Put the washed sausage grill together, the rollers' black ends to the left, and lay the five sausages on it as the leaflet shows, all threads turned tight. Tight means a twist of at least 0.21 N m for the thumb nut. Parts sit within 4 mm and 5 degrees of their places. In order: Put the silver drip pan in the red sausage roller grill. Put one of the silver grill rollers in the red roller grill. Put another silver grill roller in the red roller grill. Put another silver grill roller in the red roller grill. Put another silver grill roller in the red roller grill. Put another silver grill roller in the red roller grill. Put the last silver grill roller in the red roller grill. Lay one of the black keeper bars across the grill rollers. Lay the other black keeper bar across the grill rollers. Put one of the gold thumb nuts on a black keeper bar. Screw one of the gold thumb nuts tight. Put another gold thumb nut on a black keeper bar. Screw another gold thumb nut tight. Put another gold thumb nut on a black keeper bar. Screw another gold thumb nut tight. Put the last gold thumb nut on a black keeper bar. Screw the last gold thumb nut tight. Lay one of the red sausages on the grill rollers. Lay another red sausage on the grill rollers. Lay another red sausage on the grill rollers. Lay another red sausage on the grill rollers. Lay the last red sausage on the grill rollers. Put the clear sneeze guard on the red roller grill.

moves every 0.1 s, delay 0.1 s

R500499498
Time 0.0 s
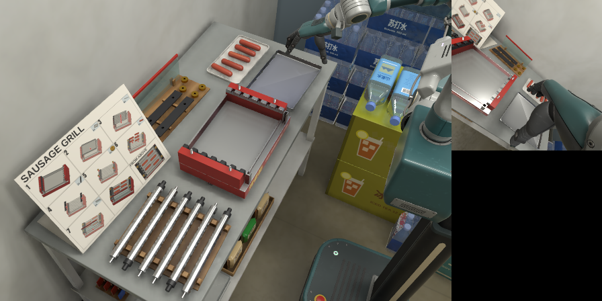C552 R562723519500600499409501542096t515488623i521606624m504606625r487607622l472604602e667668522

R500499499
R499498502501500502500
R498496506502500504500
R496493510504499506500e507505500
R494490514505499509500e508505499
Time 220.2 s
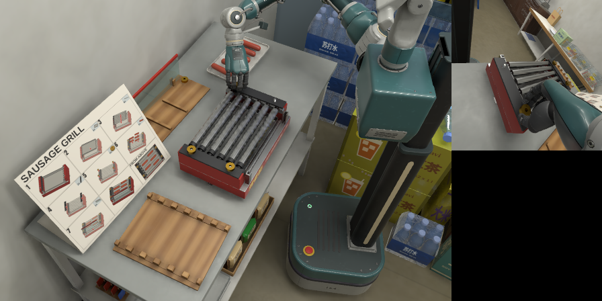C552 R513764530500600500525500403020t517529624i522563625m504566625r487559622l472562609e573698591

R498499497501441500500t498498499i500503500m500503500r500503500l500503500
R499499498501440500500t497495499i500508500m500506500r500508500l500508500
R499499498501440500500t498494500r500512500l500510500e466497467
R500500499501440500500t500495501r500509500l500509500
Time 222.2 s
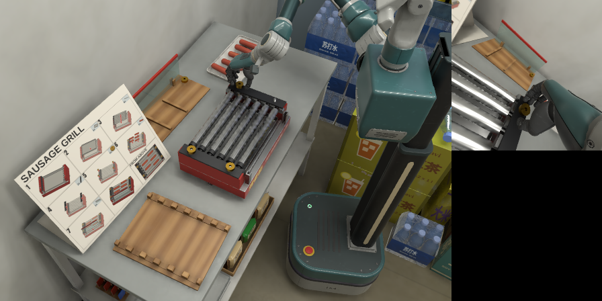C552 R512764530501600501407501536037t515521624i521573625m504573625r487574622l472575610e574688589

R501500499499453501500
R500500500499458500500t500504500i500496500m500496500r500495500l500496500
R500499500499464500500t500510500i500490500m500491500r500489500l500491500e518509508
R499499500499473500500t500512500i500488500m500489500r500488500l500489500e509513505
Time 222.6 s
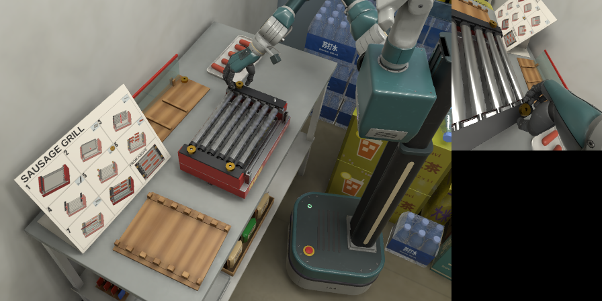C552 R512764530500600501407501463033t515523624i521571625m504571625r487571622l472573610e590693598

R500500499499485500500t500502500i500499500m500500501r500495500l500495500
R500500500499499500500t501507498i500499499m500501500r500499500l500498500
R500500500500514500500t501515495i500495498m500500499
R501500499500527500500t501519494i500492497m500496498e497505500
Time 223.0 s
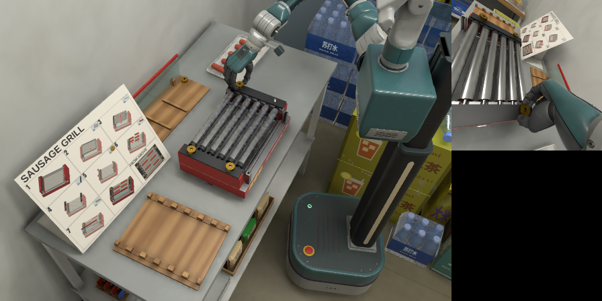C552 R512764530500600500415500448024t516527625i521566625m504567626r487563622l472566610e591696598

R500500498500538500500i500492497e488512498
R499499499500546500500t502518495i499489497m500495499r500497500l500497500
R499499499501552501500
R499499499501557501500
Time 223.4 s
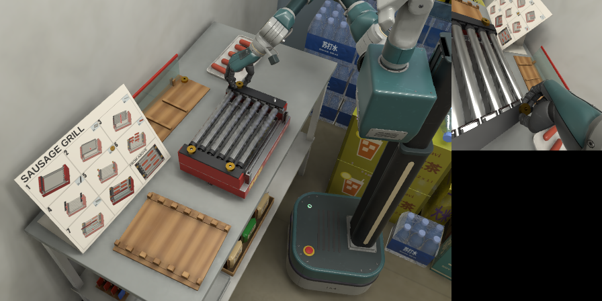C552 R512764530501600500400501492020t515531624i521565625m504566625r487563622l472565610e586699597

R499499499501559501500
R500499500500560500500e448493467
R500499500501560500500
R501499499501560500500e456484459
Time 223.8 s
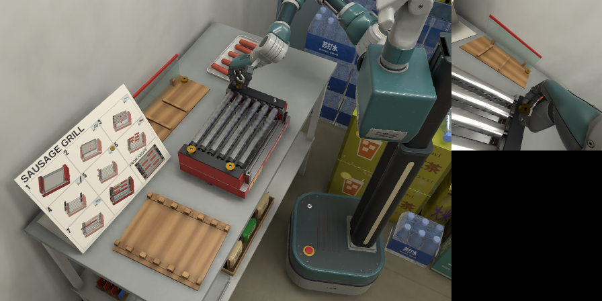C552 R512764530500600499424501565020t515530624i521565625m504565625r487560622l472563610e567696587

R501499499501560500500e464470457
R501498499501560500500e472471460
R502499499501560500500e479483468
R502499499500560500500e485490476
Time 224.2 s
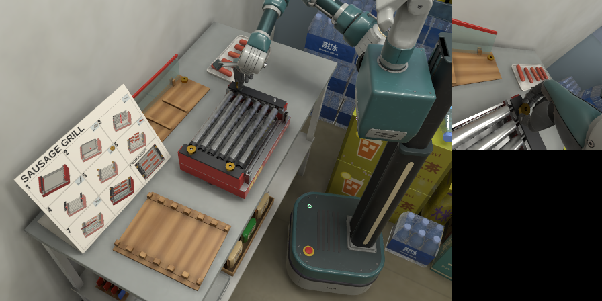C552 R512764530500600500497500600019t515530624i521565625m504565625r487560622l472563610e552687571

R502499499500559500500
R502499499500559500500
R502499499499559500500e498512503
R502499499499559500500
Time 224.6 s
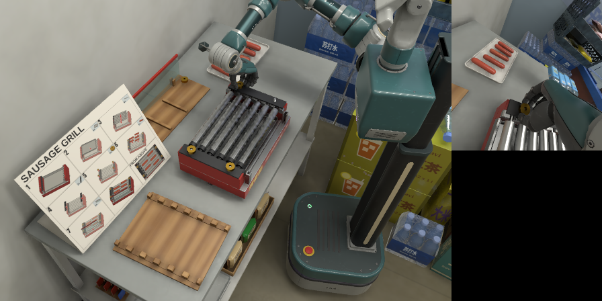C552 R512764530499600501572500570019t516531624i521565625m504565625r487560622l472563610e547687565

R502499498499558500500
R502499498499558500500
R502499498499559500500
R502499498499559501500
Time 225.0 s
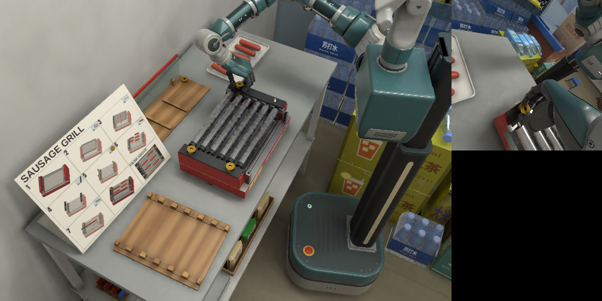C552 R512764531500600501600500496019t516530624i521565625m504565625r487560622l472563610e550691570

R502499498499559501500
R502499498499559501500
R501499498499559501500
R501499498499558501500
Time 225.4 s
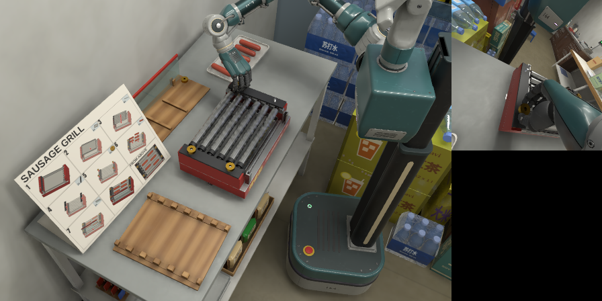C552 R512764531500600501565501424019t516530624i521565625m504565625r487560622l472563610e562693582

R500499498499550501500t502516495i499490497
R500499498499538501500t502514495i499491497
R500499497500522501500m501497498e517505510
R500499498500509500500
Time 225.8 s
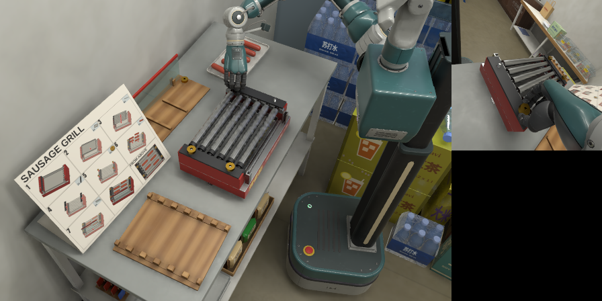C552 R512764530500600500501500400020t516530624i521565625m504564625r487560622l472563610e577693592

Rt501518494
Rt501519494i500490497m500497499
R500498498
R500498498500495501500t501511497i500494498m500498499
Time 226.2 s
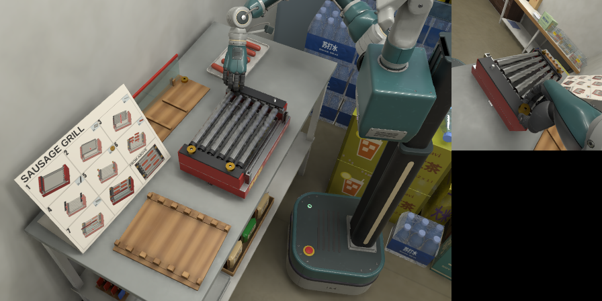C552 R512764530501600500492500400020t517530624i521564625m504564624r487560622l472563610e579694593

R500498498500485501500t500502500i499499500m500499500
R500499498501471501500t500499500i499501500m500501500r500501500l500501500
R500499498501455500500t499499500i499501500m500502500r500502500l500502500
R501499498501444500500t499498500i500502500m500503500r500503500l500503500e457501473
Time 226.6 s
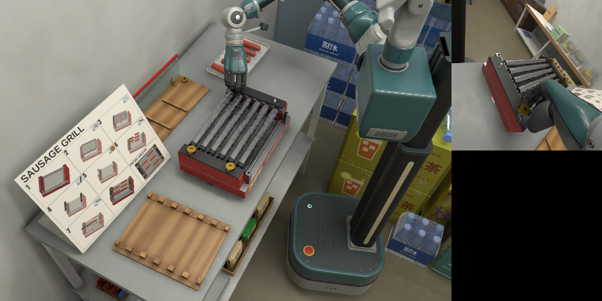C552 R512764530500600501518501402023t518527624i520566625m504564624r487561622l472563610e575695592

R501500498500440500500t499498500i500503500m500504500r500503500l500503500
R502500499500439500500t499494500i500506500m500506500r500509500l500509500
R502500499501439499500t498495500r500509500l501510500
R502499499501439499500m500504501r500508500l500508500e469497468
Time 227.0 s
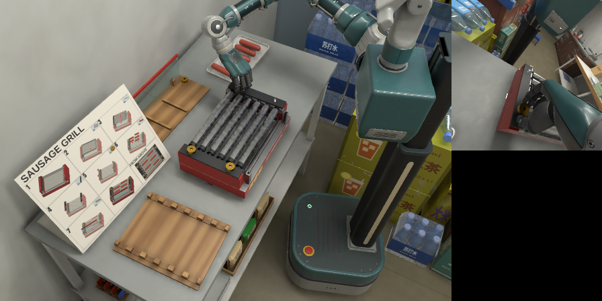C552 R512764530499600500584501445032t517524624i520571625m504570624r487567622l472570610e559695581

R501499499501440499500t499498500i501501500
R501499499501439499500
R501499499501439500500e486487478
R501499499502439500500e492477480
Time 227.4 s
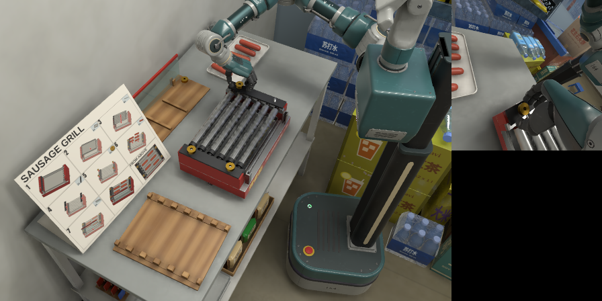C552 R512764530499600499594501534037t515521624i521573625m504573625r487573622l472575610e548692568

R502498499502440500500
R502499499502440499500
R501499499501441499500
R500499499501441500500e511488508
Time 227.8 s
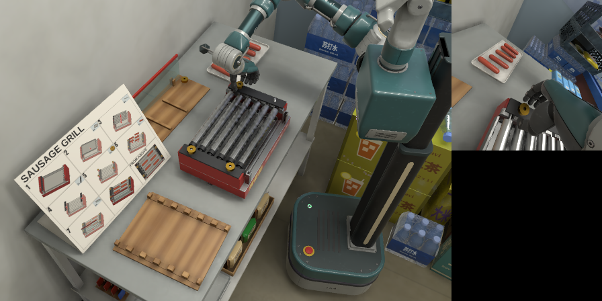C552 R512764530500600500547500588037t515521624i521573625m504573625r487573622l472575610e548686565

R501499499501441500500
R501499499501441500500
R501500499501442500500
R501499499500442500500
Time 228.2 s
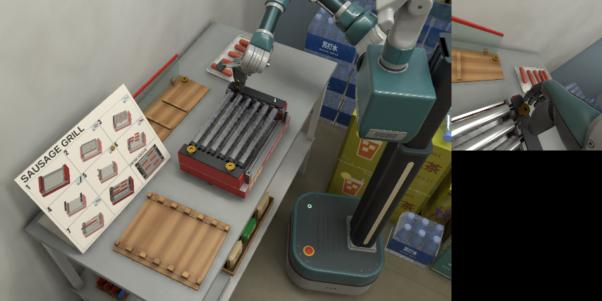C552 R512764530500600500467500595037t515521624i521573625m504573625r487573622l472575610e554682571

R501500499500441500500
R501500500500441500500e551519544
R501500500500441500500
R501500500500444500500
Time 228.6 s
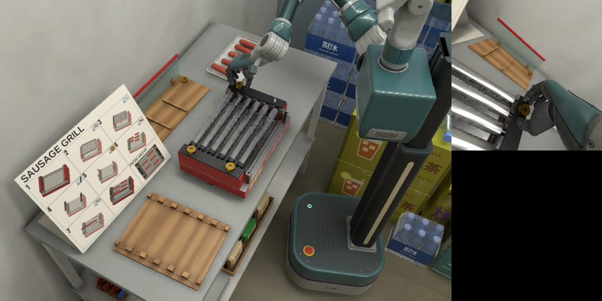C552 R512764530501600500409500541037t515521624i521573625m504573625r487573622l472575610e570685586

R500499499500449501500
R500499499500454501500t500501500m500499500r500499500e532507514
R500499500499460500500t500507500i500494500m500494500r500493500l500495500e522508509
R500499500499466500500t500512500i500489500m500488500r500488500l500489500e516512508
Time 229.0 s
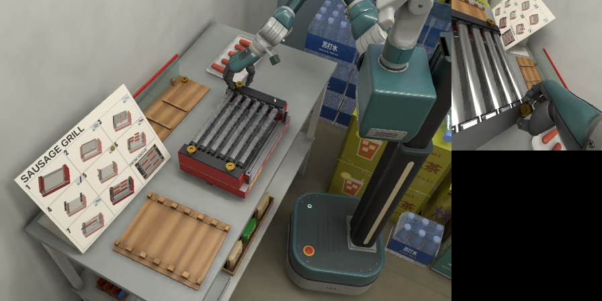C552 R512764530500600502404500472036t515521624i521572625m504572625r487573622l472575610e587691596

R500500500499477500500i500489500r500494500l501489500
R500500500499489500500t500505499i500498499m500498499r500495499l501494499
R500500500500504500500t500511496i499497498m500500498e503508503
R501500500500518500500t500519493i499493497m500498498
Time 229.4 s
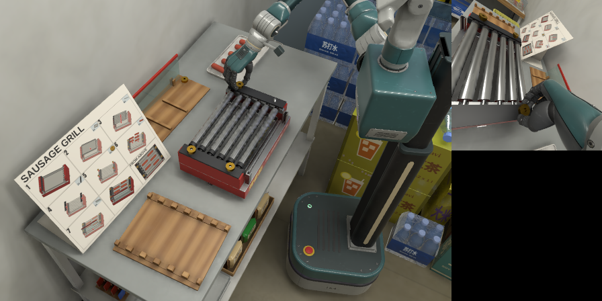C552 R512764530500600500415500447022t516528625i521565625m504564625r487563622l473564609e590694598

R501500499500531500500e494510500
R499499499500540500500t501517495i499490498m500496499r500499500l500499500e485510497
R499499499500546501500i499489497m500495498
R499499499500552501500
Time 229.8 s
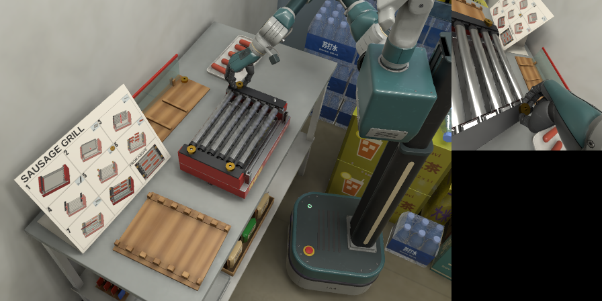C552 R512764530500600500400500497019t515530624i521566625m504564625r487562621l473564609e585698597

R499499499501557500500m500496499
R500499499501559500500e445489468
R500499499501559500500
R501499500501559500500e453494463
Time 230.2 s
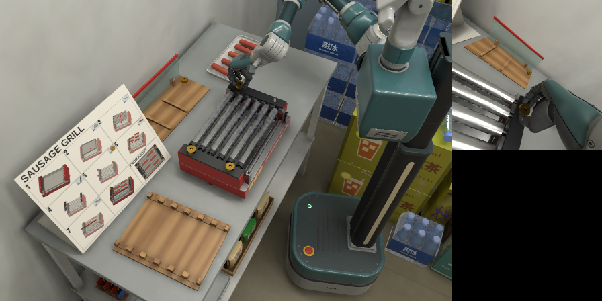C552 R512764530500600499421500561019t514530624i521565625m504564625r487561621l473563609e570695589

R501499499501559499500e459485461
R501499499501559499500e466475459
R501498499501559499500e474476463
R502498499500559500500
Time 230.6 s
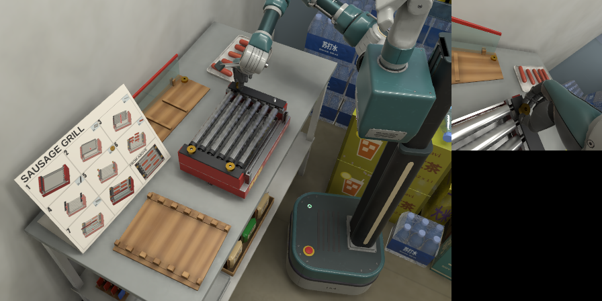C552 R512764530500600500501500600019t514530624i521565625m504564625r487561621l473563609e551687570

R502499499500559500500
R502499500500558500500
R502499499500558500500
R502499499500558500500
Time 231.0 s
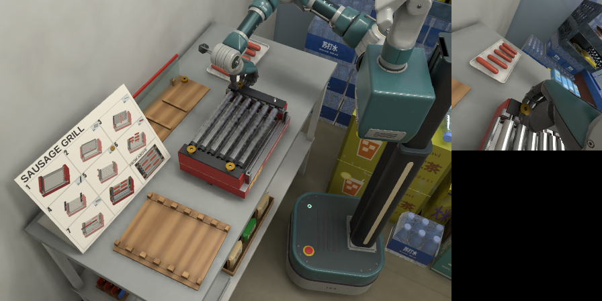C552 R512764530500600501574500568019t515530624i521566625m504564625r487561621l473563609e547692567

R502499499499558500500
R502499499499558501500
R502499499499558501500e515506520
R502499498499559500500
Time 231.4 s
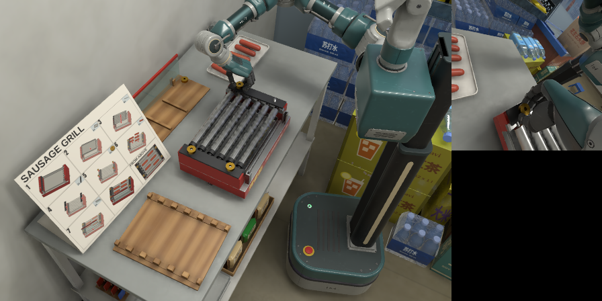C552 R512764530500600501600500503019t515530624i521565625m504564625r487561621l473563609e549695570

R502499498499559500500
R502499499499558501500
R501499498500558501500
R501499498500559501500e540499530
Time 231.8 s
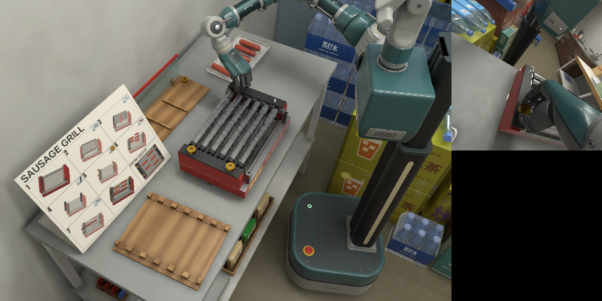C552 R512764531500600501564500423019t515530624i521565625m504563625r487561621l473563609e562697584

R501499498499556501500
R501498498499546501500t502515495i500491497m501498499
R500498498499533501500t502516495
R500499498500518501500t502518494i499490497m500497499
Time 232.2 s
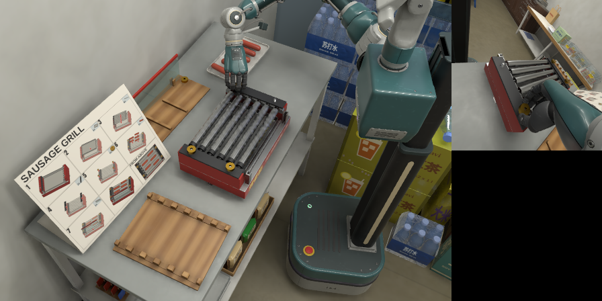C552 R512764530501600500508500400019t515530624i521565625m504564625r487561621l473563609e574696592

Rm500497499
hold
hold
R500498498500488500500t501513496i500493498m500498499
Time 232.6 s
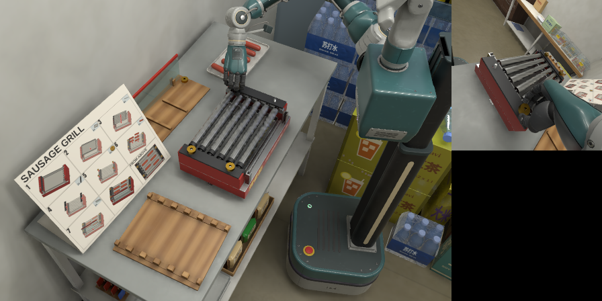C552 R512764530500600500498500400019t515530624i521565625m504564625r487561621l473563609e578696593

R500498498500475500500t500504499i500498500m500499500
R500499498501459500500t500499500i500501500m500501500r500501500l500501500
R500499498501448500500t499499500m500502500r500502500l500502500e460501475
R500499498500441500500t499498500i500502500m500503500r500503500l500503500
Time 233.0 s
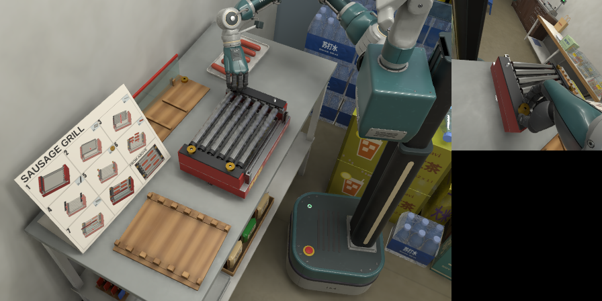C552 R512764530500600501535501407022t516528624i521567625m504564625r487562621l473564609e571697590

R501500499500440500500t499498500i500502500m500503500r500503500l500503500
R502500499500440500500t499494500i500506500m500507500r500508500l500508500e464499468
R502500499501440499500r500509500l500509500
R502499499502440499500i500503500
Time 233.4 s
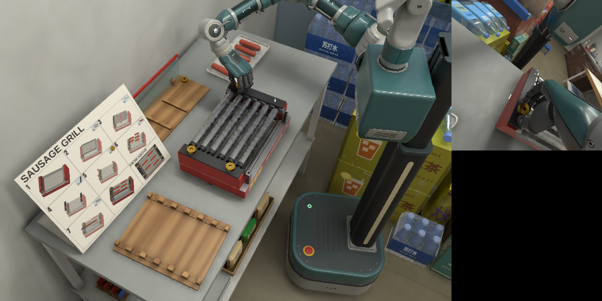C552 R512764530499600499592501461031t515524624i521571625m504570625r487568621l473570609e556697579

R502499499501440499500e480491474
R501499499501440499500t500499500e486481476
R501499499501440499500
R501499498502440500500e496477485
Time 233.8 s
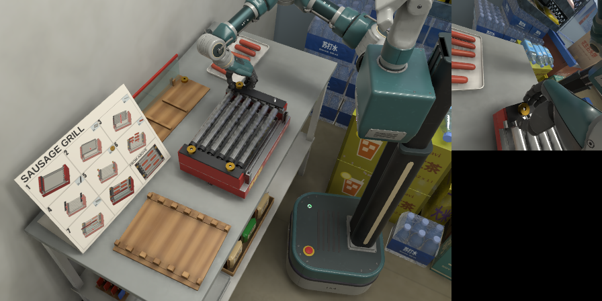C552 R512764530499600500587501550036t515521624i521573625m504572625r487573621l473575609e548691567

R501499499501441500500e501476490
R501498499501441500500
R501499499501441499500
R501500499501442500500
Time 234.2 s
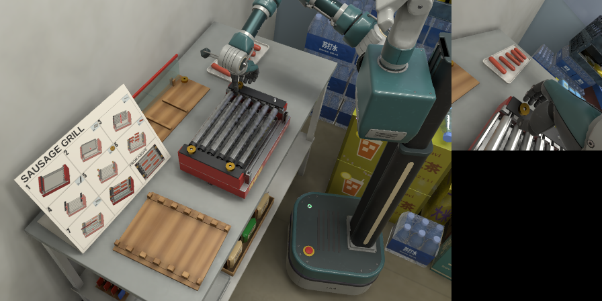C552 R512764530500600500532500595036t515521624i521573625m504572625r487573621l473575609e549684565

R501499499501442500500
R501499499501442500500
R501499499501442500500
R501500499500442500500e541511541
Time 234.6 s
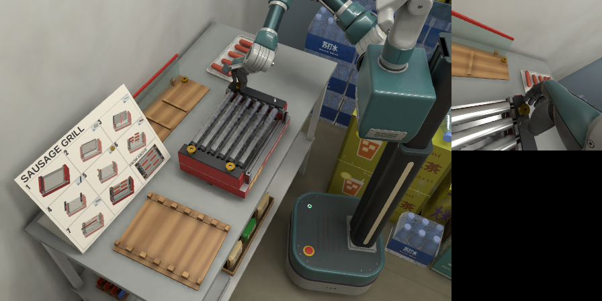C552 R512764530500600501444500583036t515521624i521573625m504572625r487573621l473575609e560681576

R501500500500442500500e549521545
R501500500500442500500
R501499500500443500500
R500499500499448501500
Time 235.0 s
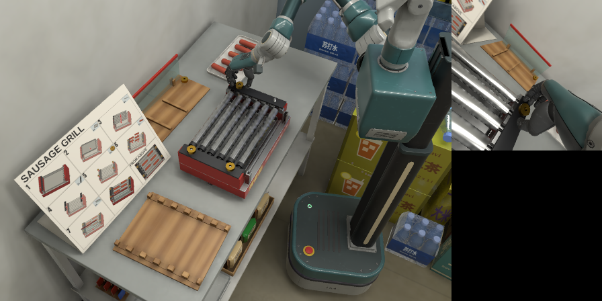C552 R512764530501600501401501517036t515521624i521573625m504572625r487573621l473575609e579689592

R500500500499453500500e536509517
R500500500499459500500t500505500i500496500m500496500r500496500l500495500
R499499499499464500500t500510500i500490500m500491500r500490500l500489500e516510508
R500499500499473501500t500512500i500488500m500489500r500489500l500489500
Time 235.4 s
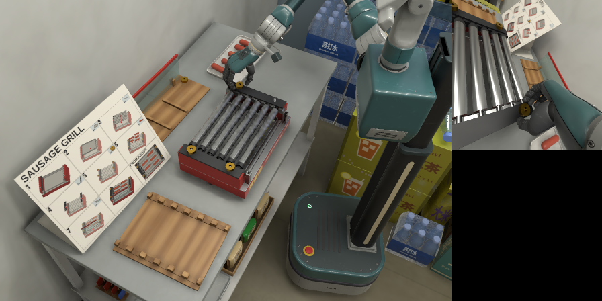C552 R512764530500600501407501464032t515523624i521571625m504570625r487571621l473572609e588691596

R500500500499486501500t501505499i500498500m500499500r500495500l500496500e506511504
R500499499500500500500t501513496i500496498m500500499r500498500l500499500
R500500499500515500500t501524491i499490496m501498498l500501500e500506501
R500500499500528500500t501527490i499487496m501495498e497508501
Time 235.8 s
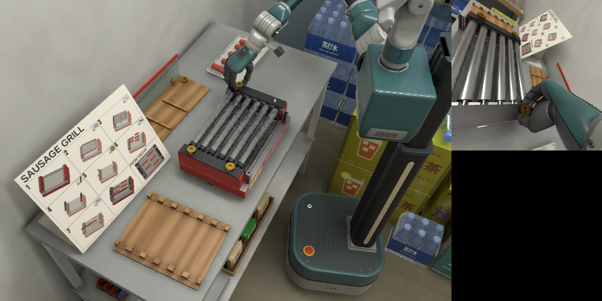C552 R512764530500600501413501450021t516529624i521565625m504566625r487563621l472565609e591694598

R500499499500539500500t502527490i499486496m500493498e489513499
R499499500500546500500i499485495m500492498r500498500l500498500
R499499500500553500500i499484495m500491497l500497500
R499499500501558501500
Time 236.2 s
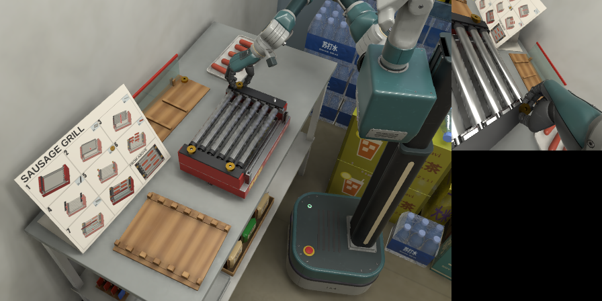C552 R513764530501600500400501502019t516531624i521565625m504565625r487562621l472564609e586698597

R499499500501562501500
R500499500501563500500e444492463
R500499500501563500500
R501499499501563500500e456482457
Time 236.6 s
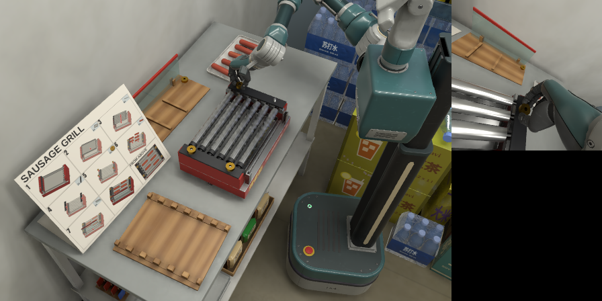C552 R512764530500600499443501582019t516531624i521564625m504565625r487561621l472562609e561695582

R501499500501563500500e465471456
R501498500501563500500
R502498500500563500500
R502499500500562500500
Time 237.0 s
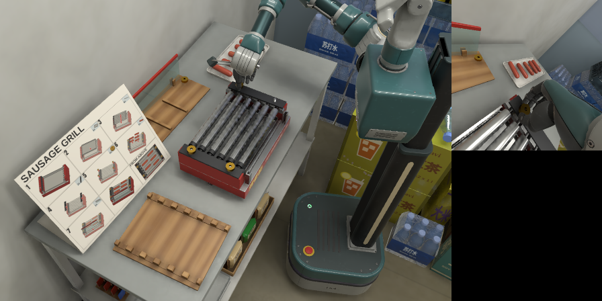C552 R511764530499600500527500596019t516531624i521565625m504565625r487561621l472562609e549689569

R502499499500562500500e491512493
R502499499500561500500
R503499499499561500500
R502499499499562500500
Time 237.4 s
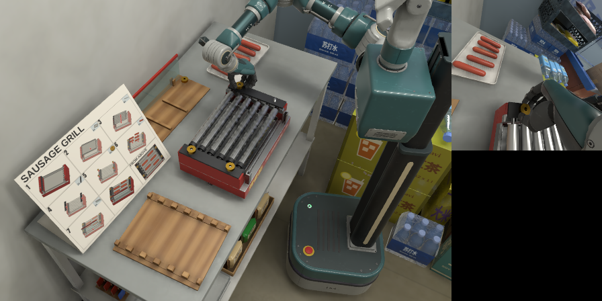C552 R511764530499600501586500552019t516531624i521565625m504565625r487561621l472562609e547693567

R502499498499562500500t500526490e513508518
R502499498499562501500
R502499498499562501500
R501499498499562501500
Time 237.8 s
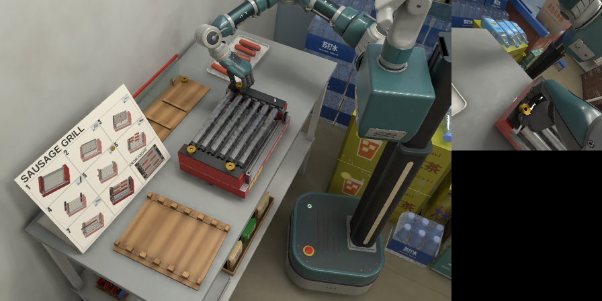C552 R512764531500600501591500458019t515531624i521564625m504565625r487561621l472562609e555697577

R501499498499562501500e538502533
R500498497499562501500
R500498497499554501500
R499498497499542501500t508526490i499486495
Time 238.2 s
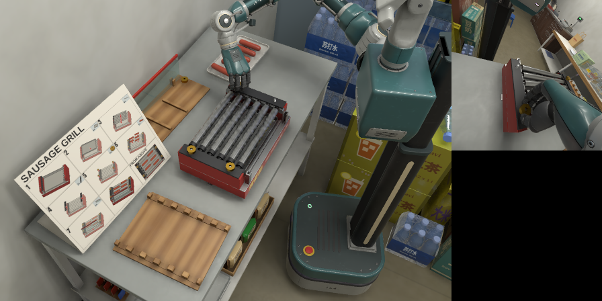C552 R513764531501600501531500405018t509532623i522563625m504566625r487561621l472562609e570697590

R498498497500525502500
R497498497500511502500t513526490
R499498498
hold
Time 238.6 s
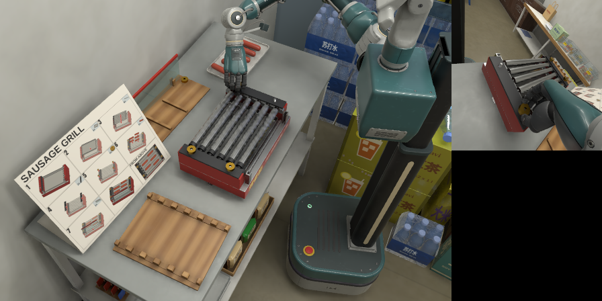C552 R512764530501600500509500400017t510531623i522564625m504563624r487561621l472562609e575697592

R500498498500500501500t512527490i498485495m500494498
R500498498500503501500
R500498498500512501500t513527490e510495504
R501499498500520501500
R501499498501524501500t513525490i498486495m501495498
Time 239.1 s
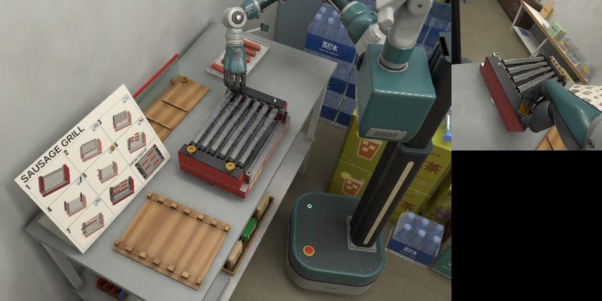C552 R512764530501600500503500400017t510531624i522564625m504563624r487561621l472562609e577697593

R501499498501522501500t514524491m501496499
R501499498500514501500t515524491m500497499
Rt516523491
Rt517523491i498486495
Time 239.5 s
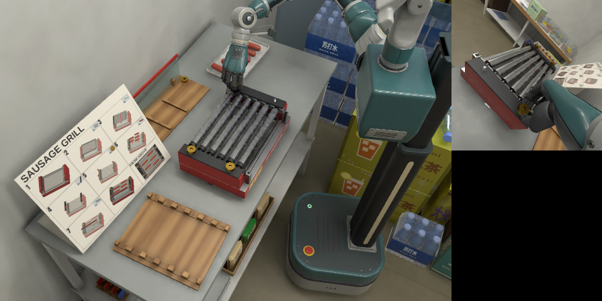C552 R512764530500600500476500403017t509531623i522564625m504562624r487561621l472562609e582695595

hold
hold
R502499498501507500500
R502499498501517500500
R502498498501523501500e515503506
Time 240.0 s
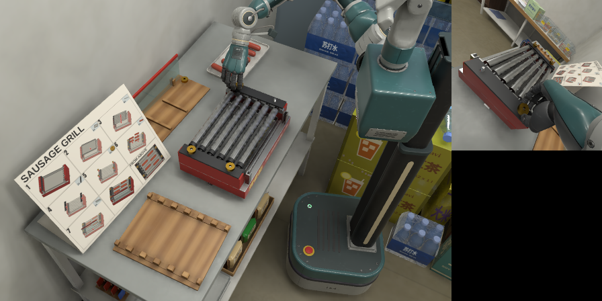C552 R512764530501600500469500405016t509532623i523565625m503561624r487561621l472562609e584694596

R502498498500525501500
R502499497500519501500t518523491i497484494m500499499
hold
hold
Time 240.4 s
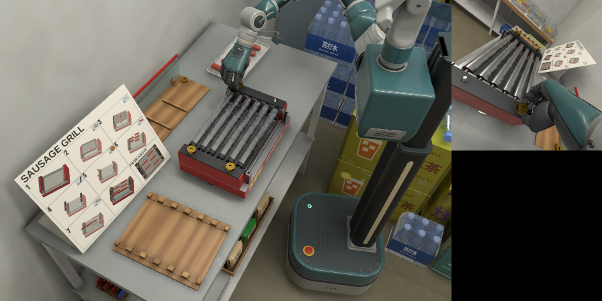C552 R511764531500600499445499417014t510533623i522565625m504559623r487561621l472562609e588695597

Rt518525490i499484495m501499500
hold
Rt511517495i499489497m500499500
Rt503504499i500497499m499500500
Rt500499500i500501500m499502500r500501500l500501500
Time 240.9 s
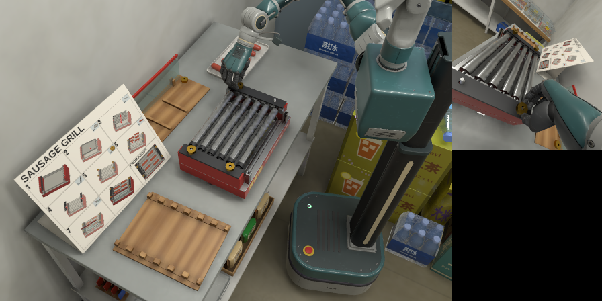C552 R511764531499600500443499418014t510533623i521565625m504559623r487561621l472562609e588695597

Rt502498500m500503500r500502500l500502500
Rt503498500i500502500m500503500r500503500l500503500
Rt504499500i500503500m500503500r500503500l500503500
Rt506493500i500507500m500508501r500509500l500510500
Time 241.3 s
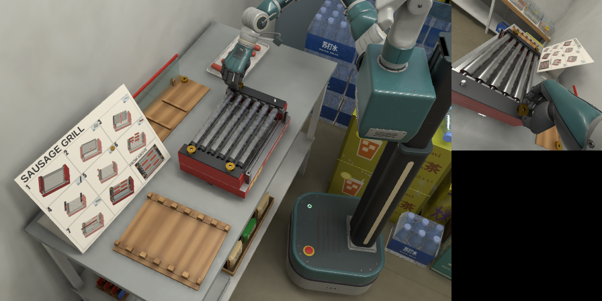C552 R512764530500600500443499418020t506529623i521566625m504562623r487563621l472564609e588695597

R501500499t507492500i500507500m500509501r500509500l500510500
Rt507492501i500504500m500508502
Rt503497501
Rr500501500
